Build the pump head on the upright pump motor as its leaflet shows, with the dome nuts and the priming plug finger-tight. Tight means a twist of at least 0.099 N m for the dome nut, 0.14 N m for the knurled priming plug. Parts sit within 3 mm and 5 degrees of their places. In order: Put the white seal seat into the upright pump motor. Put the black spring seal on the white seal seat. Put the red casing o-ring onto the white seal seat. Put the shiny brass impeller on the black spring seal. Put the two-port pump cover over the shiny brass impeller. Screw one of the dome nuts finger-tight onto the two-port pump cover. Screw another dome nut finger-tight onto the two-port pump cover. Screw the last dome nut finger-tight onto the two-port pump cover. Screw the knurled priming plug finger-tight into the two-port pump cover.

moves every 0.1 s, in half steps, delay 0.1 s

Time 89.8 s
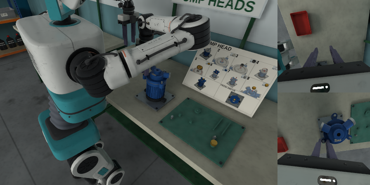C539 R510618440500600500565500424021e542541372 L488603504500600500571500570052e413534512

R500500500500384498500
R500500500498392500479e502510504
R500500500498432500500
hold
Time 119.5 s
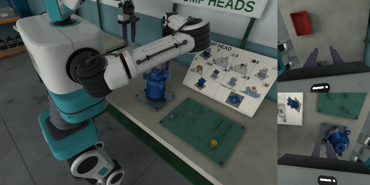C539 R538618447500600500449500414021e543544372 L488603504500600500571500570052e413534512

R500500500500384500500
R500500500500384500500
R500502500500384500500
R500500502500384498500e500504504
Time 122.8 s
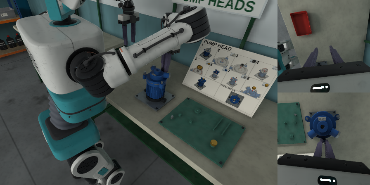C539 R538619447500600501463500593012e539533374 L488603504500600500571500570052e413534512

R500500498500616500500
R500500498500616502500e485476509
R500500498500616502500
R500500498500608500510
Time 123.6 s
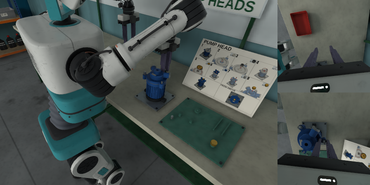C539 R538619447500600500579500561022e535527376 L488603504500600500571500570052e413534512

R500500502500450500500
R500502500500406500500
R500502498500388500500
R500500500500386500500
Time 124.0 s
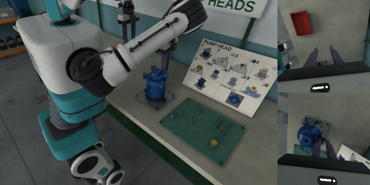C539 R538619447500600500543500590021e537531374 L488603504500600500571500570052e413534512

R500500500500384500500
R500500500500384500500
R500500500500384500500e506514496
R500500500500384500500
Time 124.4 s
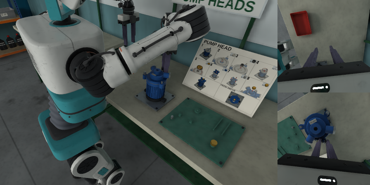C539 R538619447500600500459500591021e540535373 L488603504500600500571500570052e413534512

R500498502500384500500
R500500500500384500500
R500502500500384500500
R500500500500384500500
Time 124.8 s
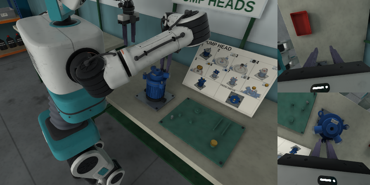C539 R538619447500600500404500527021e542539373 L488603504500600500571500570052e413534512

R500500500500386500500e504510498
R500500500500386500500
R500502500500384500500
R500500500500384500500
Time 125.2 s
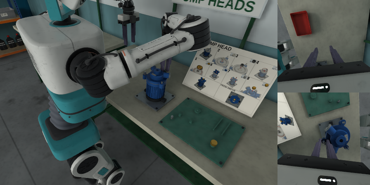C539 R538619447500600500417500444021e543542372 L488603504500600500571500570052e413534512

R500500500500384500500
R500500500500384500500e502508500
R500500500500384500500
R500500500500384500500
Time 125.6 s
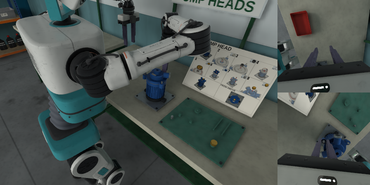C539 R538619447500600500490500400021e544545372 L488603504500600500571500570052e413534512

R500502500500384500500
R500500500500386498500
R500500500500386498500e500502504
R500500500498392500479
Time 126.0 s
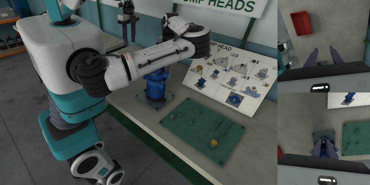C539 R538619447500600500562501421021e544547372 L488603504500600500571500570052e413534512

R500500500498432500500
R500500500500476500500
hold
hold
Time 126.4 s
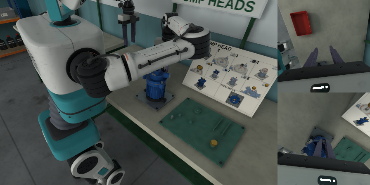C539 R538619447500600500593500463013e544548372 L488603504500600500571500570052e413534512

hold
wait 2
R502500500500546500500
R502500500500592500500
R502500500500608500500
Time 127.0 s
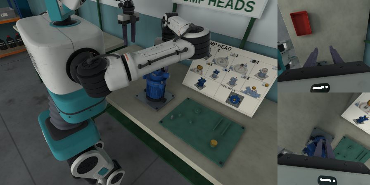C539 R538619447500600500582500442012e544547372 L488603504500600500571500570052e413534512

R502500498500610500500
R502500498500612500500e498486498
R502500498500612500500
R502500498500612500500
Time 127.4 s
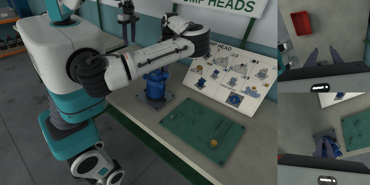C539 R537619447499600500513500401012e544545372 L488603504500600500571500570052e413534512

R502500498500612500500
R502500498500612500500e496484500
R502500498500612500500
R502500496498610500500
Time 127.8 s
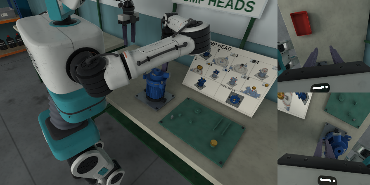C539 R538619447500600501435500424012e543543372 L488603504500600500571500570052e413534512

R502500496498610500500
R502500496500612500500e494482502
R502500496500612500500
R500500496500612500500
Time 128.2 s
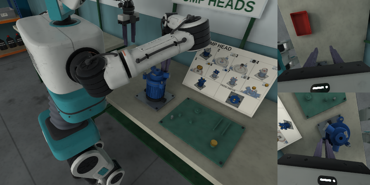C539 R538619447500600501400500496012e542540373 L488603504500600500571500570052e413534512

R500500496498612500500
R500500496498612500500
R500500496500610500500e492478503
R500500496500610500500
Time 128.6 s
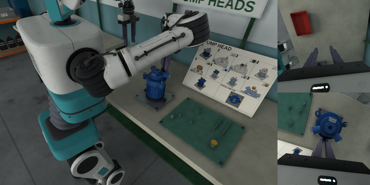C539 R538619447500600500430500571012e540536373 L488603504500600500571500570052e413534512

R500500496500608502500
R500500498500596502500
R498500498498580500500
R498500498498572500500
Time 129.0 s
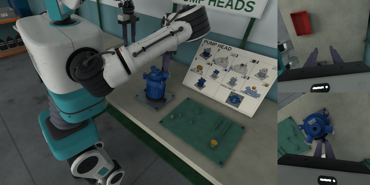C539 R538619447500600501496499600012e539533374 L488603504500600500571500570052e413534512

R498500498500570500500e490482505
R500500498500570502500
R500500498500566502500
R500500498500542500500
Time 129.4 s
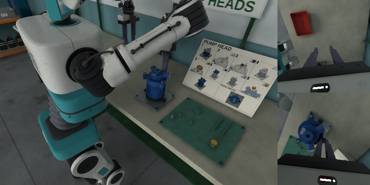C539 R538619447500600500540500592014e537530375 L488603504500600500571500570052e413534512

R500500498500516500500
hold
hold
R500500500498500500510
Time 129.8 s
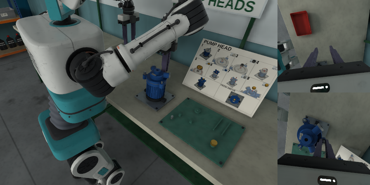C539 R538619447500600501557500582014e537530375 L488603504500600500571500570052e413534512

R500500500498500500507
R500500500500500500500
hold
hold
hold
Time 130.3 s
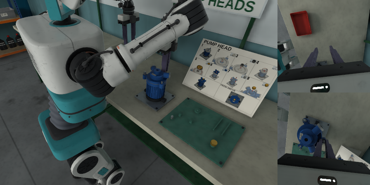C539 R538619447500600500557500582014e537530375 L488603504500600500571500570052e413534512

hold
hold
R498486500
R498460498
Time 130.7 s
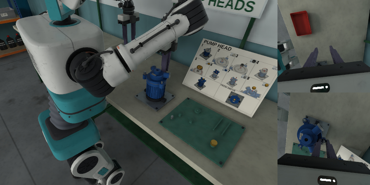C539 R538619447500600500557500582021e537529375 L488603504500600500571500570052e413534512

R501442490500492500500
R504436478500480500500
R505450458500464500505
R507476434500448500500
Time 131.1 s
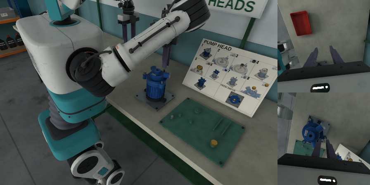C539 R538608445500600500551500586021e536525371 L488603504500600500571500570052e413534512

R510494416498436500500
R510502409498430500500
R510508409500426500500e514512409
R510518411498424500500
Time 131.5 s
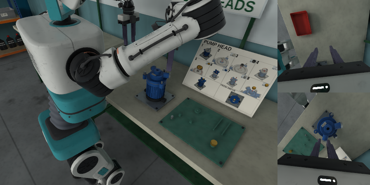C539 R540605425500600501501499600026e541526348 L488603504500600500571500570052e413534512

R510532416498426500500
R509550424498426500500
R509564432498426500500
R506574442498426500500
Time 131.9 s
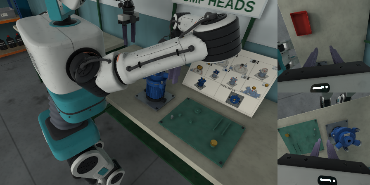C539 R542614408501600501447500585026e543535332 L488603504500600500571500570052e413534512

R506580450498426500500e505542460
R505582452498426500500e503538464
R505580456500438500500
R503578464500456500500e502546470
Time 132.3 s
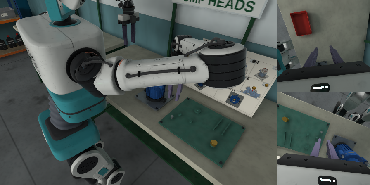C539 R543631397500600500410500544026e544544323 L488603504500600500571500570052e413534512

R502568474500476500500e503546482
R503550488
R502530498500498500500
R500512500
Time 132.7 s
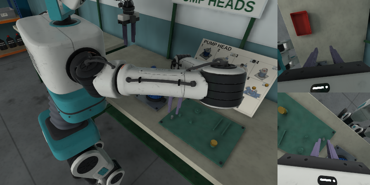C539 R544644392500600500405500530026e545551322 L488603504500600500571500570052e413534512

hold
hold
R500520500
R502538502
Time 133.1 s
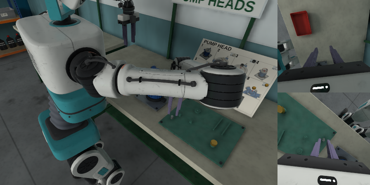C539 R544645392500600500404500529026e545551322 L488603504500600500571500570052e413534512

R502540502
R500530500
R498516500
hold
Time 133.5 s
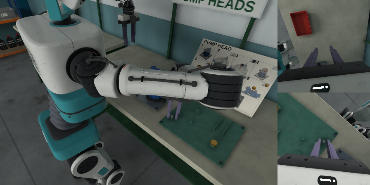C539 R544653392500600500404500529026e546554324 L488603504500600500571500570052e413534512

hold
R500500500500500500474
hold
hold
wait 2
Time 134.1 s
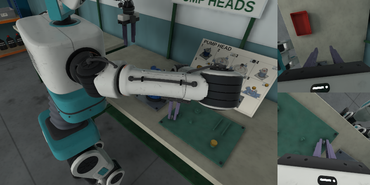C539 R544653392500600500404500530013e546554324 L488603504500600500571500570052e413534512

hold
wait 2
R500474504500492500500
R497448510500480500500
R493442514500456500500
